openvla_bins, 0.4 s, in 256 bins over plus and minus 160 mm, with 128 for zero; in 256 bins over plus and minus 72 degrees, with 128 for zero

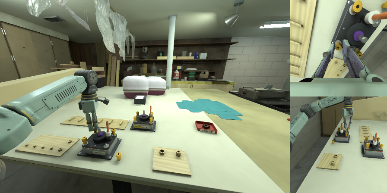R -262 151 500, 0 96 28, 26 27 -93, 23. Base. Camera 378, 0 -96 -28

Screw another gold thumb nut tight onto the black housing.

128 129 128 128 48 105 48 128 128 128
